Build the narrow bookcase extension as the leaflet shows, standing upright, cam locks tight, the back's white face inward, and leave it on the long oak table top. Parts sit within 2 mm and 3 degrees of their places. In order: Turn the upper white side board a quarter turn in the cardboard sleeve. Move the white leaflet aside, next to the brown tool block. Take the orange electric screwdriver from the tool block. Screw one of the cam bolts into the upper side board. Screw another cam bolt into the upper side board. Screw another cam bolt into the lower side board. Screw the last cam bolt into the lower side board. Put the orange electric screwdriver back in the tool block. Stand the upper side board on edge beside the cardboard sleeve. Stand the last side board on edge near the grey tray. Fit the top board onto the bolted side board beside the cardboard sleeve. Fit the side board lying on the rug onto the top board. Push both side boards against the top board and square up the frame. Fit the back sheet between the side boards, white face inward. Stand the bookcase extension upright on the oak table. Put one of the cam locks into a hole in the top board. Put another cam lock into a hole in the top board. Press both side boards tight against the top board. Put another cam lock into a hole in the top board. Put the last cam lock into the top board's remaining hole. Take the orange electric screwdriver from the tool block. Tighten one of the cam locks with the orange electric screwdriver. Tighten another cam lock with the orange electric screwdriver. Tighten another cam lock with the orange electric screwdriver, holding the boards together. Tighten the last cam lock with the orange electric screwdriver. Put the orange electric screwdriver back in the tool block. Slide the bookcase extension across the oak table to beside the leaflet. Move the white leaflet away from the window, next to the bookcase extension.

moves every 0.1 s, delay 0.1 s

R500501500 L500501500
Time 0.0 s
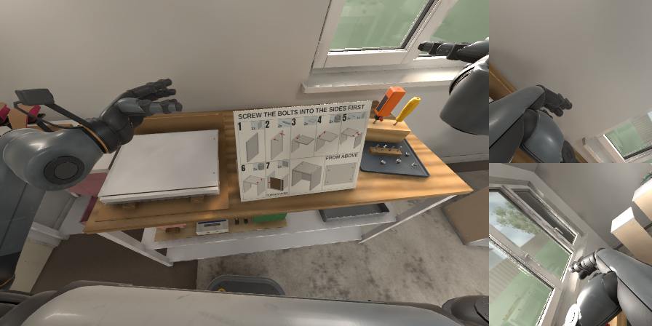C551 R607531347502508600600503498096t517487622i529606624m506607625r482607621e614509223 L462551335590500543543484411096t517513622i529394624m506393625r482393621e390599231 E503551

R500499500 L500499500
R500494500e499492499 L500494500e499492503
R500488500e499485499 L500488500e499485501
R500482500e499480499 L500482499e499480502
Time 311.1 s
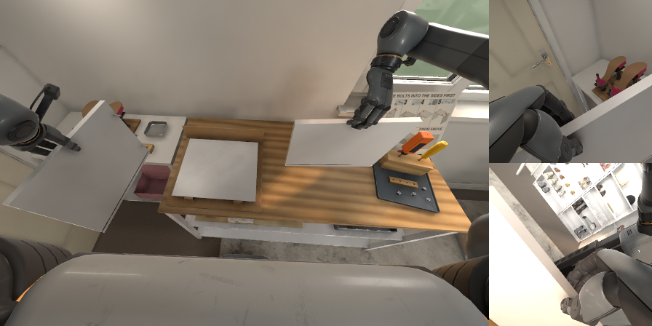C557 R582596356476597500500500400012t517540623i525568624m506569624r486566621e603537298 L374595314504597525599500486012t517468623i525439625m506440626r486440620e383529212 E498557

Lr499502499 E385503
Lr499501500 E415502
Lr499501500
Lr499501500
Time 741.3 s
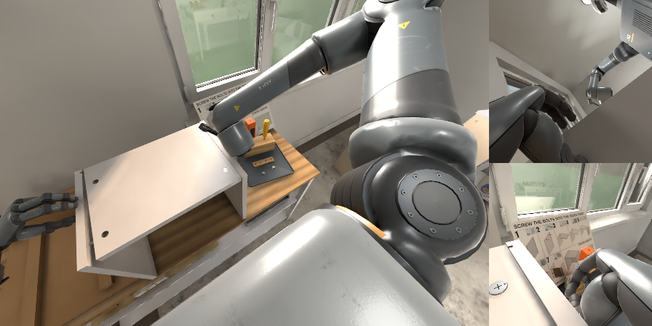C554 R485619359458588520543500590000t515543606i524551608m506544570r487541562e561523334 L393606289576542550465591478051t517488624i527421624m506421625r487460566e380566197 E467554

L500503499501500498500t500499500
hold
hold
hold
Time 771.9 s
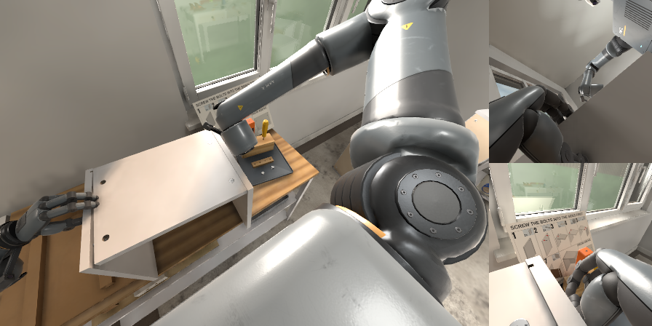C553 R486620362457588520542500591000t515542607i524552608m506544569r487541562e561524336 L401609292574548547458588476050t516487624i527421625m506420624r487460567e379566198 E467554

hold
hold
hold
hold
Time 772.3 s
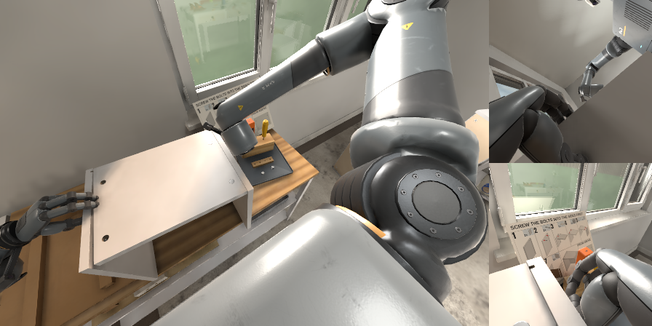C553 R486620362457588520542500591000t515542607i524552608m506544569r487541562e561524336 L401609292574548547458588476050t516487624i527421624m506420624r487460567e379566198 E467554

hold
Li498527494
hold
hold
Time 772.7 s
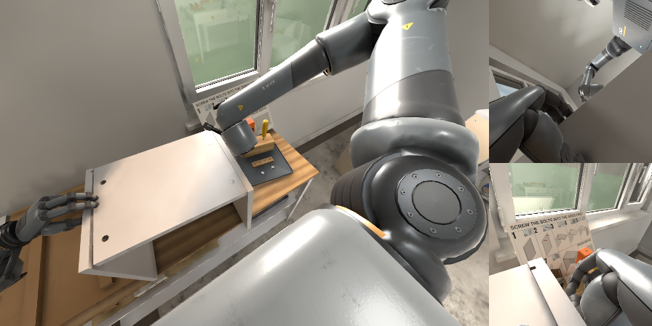C553 R486620362457588520542500591000t515542607i524552608m506544569r487541562e561524336 L401609292574548547458588476050t516487624i527421625m506420624r487460567e379566198 E467554

hold
Li498526494
Lt503491499
hold
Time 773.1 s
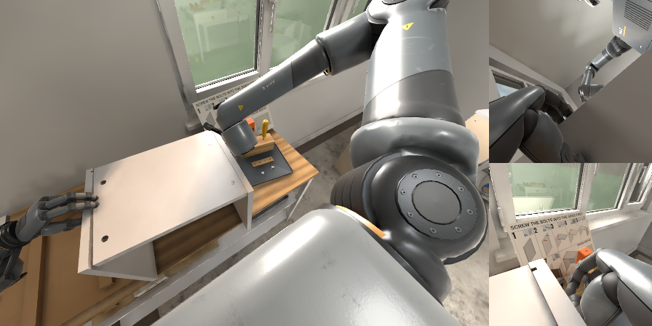C553 R486620362457588520542500591000t515542607i524552608m506544569r487541562e561524336 L401609292574548547458588476050t516487624i527420625m506420624r487460567e379566198 E467554

hold
Lt503491500m500526491
hold
Lt503490500
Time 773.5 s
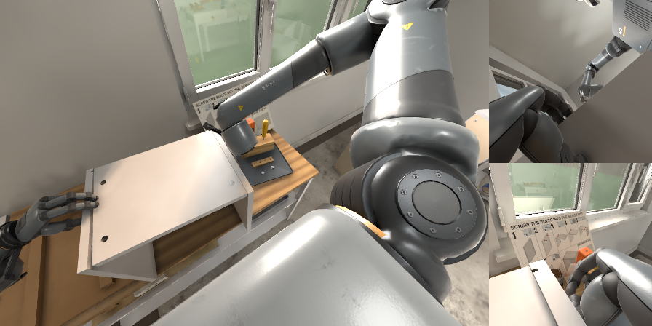C553 R486620362457588520542500591000t515542607i524552608m506544569r487541562e561524336 L401609292574548547458588477050t516487623i527420625m506420624r487460567e379567198 E467554

hold
Lm500526492
hold
Rt502501500
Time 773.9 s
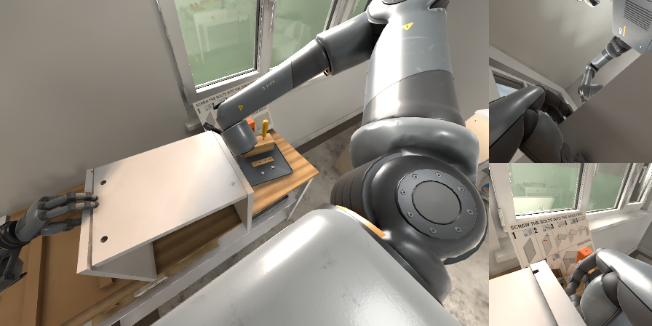C553 R486620362457588520542500591000t515542607i524552608m506544569r487541562e561524336 L401609292574548547458588477050t516487624i527420625m506420624r487460567e379566198 E467554

Ri500499500 Li498525495
hold
Ri500498499
hold
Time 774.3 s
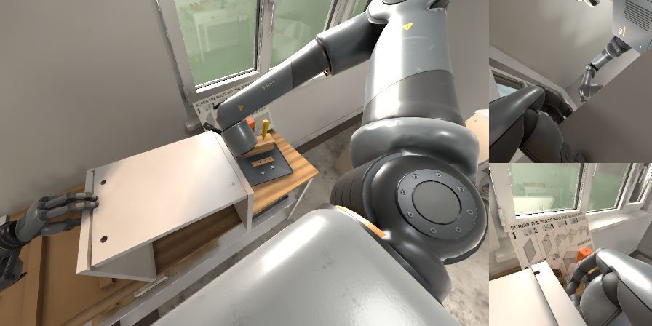C553 R486620362457588520542500591000t515542607i524552609m506544569r487541562e561524336 L401609292574548547458588477050t516487624i527420625m506420625r487460567e379566198 E467554

Lt504491500
Ri500499499
hold
hold
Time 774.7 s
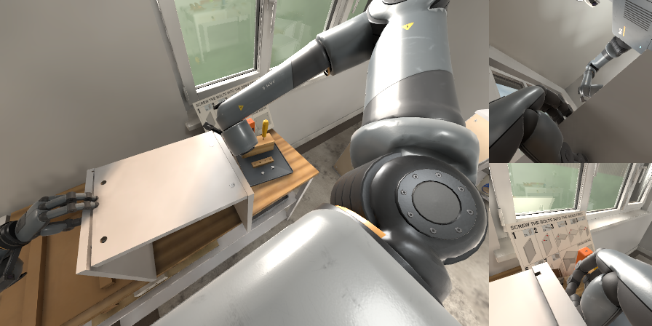C553 R486620362457588520542500591000t515542607i524551608m506544569r487541562e562524336 L401609292574548547458588477050t517486624i527420625m506420625r487460567e379566198 E467554

hold
hold
Rt502500500
hold
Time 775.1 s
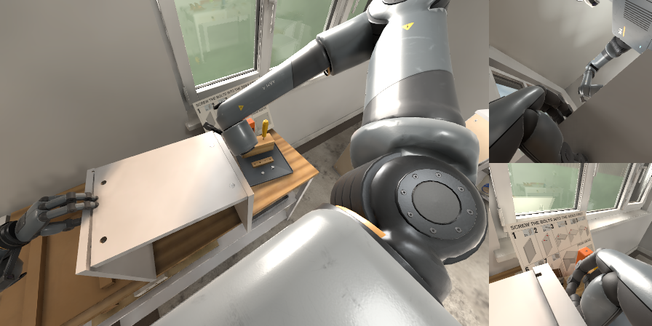C553 R486620362457588520542500591000t515542607i524552608m506544569r487541562e562524336 L401609292574548547458588477050t517486624i527420625m506420625r487460567e379566199 E467554

hold
Li498525495
hold
hold
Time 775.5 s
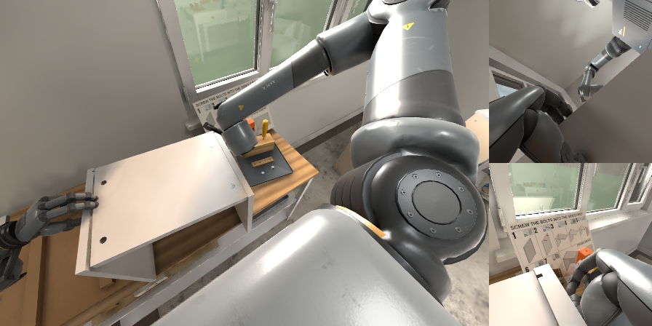C553 R486620362457588520542500591000t515543607i524552608m506544569r487541562e562524336 L401609292574548547458588477050t517486624i527420625m506420625r487460567e379566199 E467554

Lt503492500
Lm500525492
Li498524495
hold
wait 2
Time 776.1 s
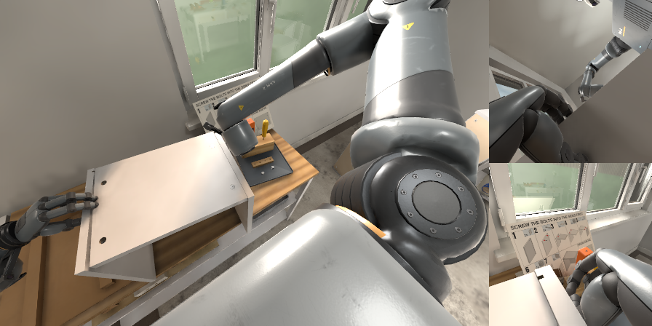C553 R486620362457588520542500591000t515543607i524552608m506544569r487541562e562524336 L401609292574548547458588477050t517486624i527420625m506420625r487460567e379566199 E467554

hold
hold
Lt503493499
hold
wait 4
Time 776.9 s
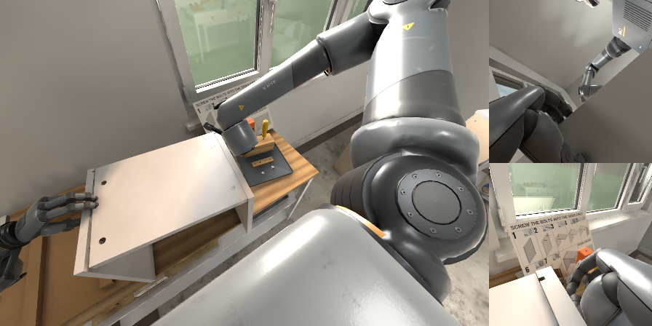C553 R486620362457588520542500591000t514543607i524552608m506544569r487541562e562524336 L401609292574548547458588477050t517487623i527420625m506420624r487460567e379567199 E467554

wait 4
Li498523495
Lt504492500
hold
hold
Li498523496
hold
hold
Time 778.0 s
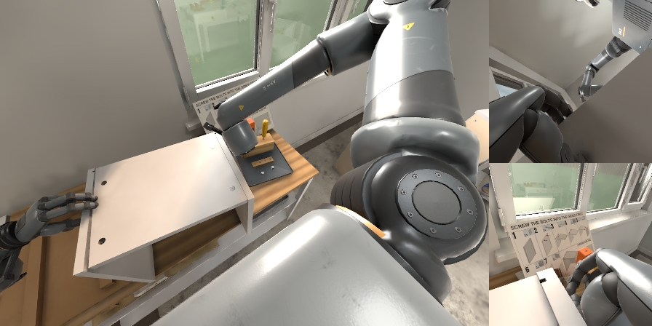C553 R486620362457588520542500591000t514543607i524552608m506544569r487541562e562524336 L401609292574548547458588477050t517487623i527420625m506420624r487460567e379567199 E467554

hold
Lm500524492
hold
hold
Lt503491500
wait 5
Rt503500500
Li498523496
hold
L496519507
L495514506
L494510506t503492500
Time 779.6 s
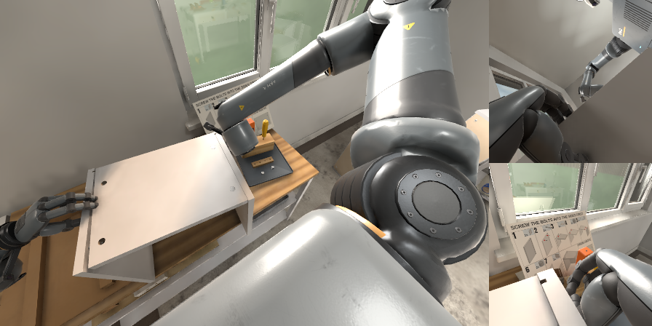C553 R486620362456588520542500591000t515543607i524552608m506544569r487541562e562524335 L401609292574548547458588476050t517487624i527421625m506420624r487460567e379566198 E467554

L493506505i498521496m500523493
L491501502t502490500
L489498498i498516496m500518494
L487496496i499512497m500514495
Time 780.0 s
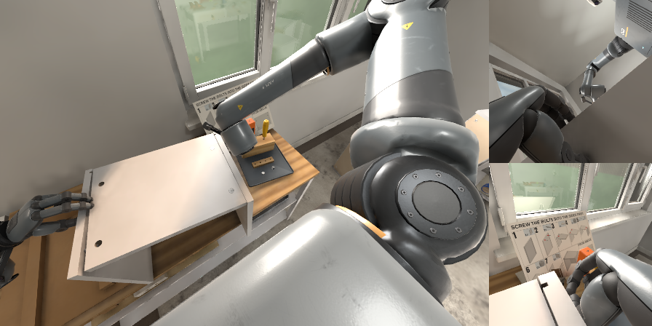C553 R486620362457588520542500591000t516542607i524552608m506544569r487541562e562523334 L400606291573550547458587474044t518490624i526429624m506429623r487460567e380564195 E467554

L488494495t501487500i499507498m500510496
L493495495t500487499i500502499m500506497
L497498497t500488499i500498500m500501499
Lt499499499i501490502m500495501
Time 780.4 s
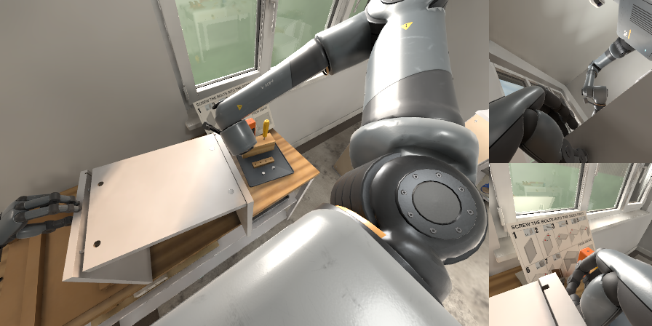C554 R486620362458588520543500590000t516542607i524552608m506544569r487541562e563523334 L397604289573550547458586473026t518479624i525436622m506438620r487460567e380561193 E467554

Lt499507500i501486503m500486504
Lt499509500i501487502m500485504
Rt501500499 Lm500488503
hold
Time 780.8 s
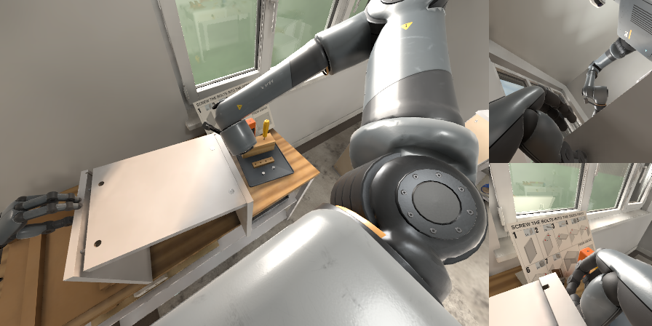C554 R486620362458588520543500591000t516542607i524552608m506544569r487541562e563523334 L396604289573550547458587473045t517484624i526422625m506424624r487460567e380561193 E467554

L499502500
hold
Rt501500500
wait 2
R507503495 L500502500500502500500
R513504490500502500500i500499500 L500502500500505500500
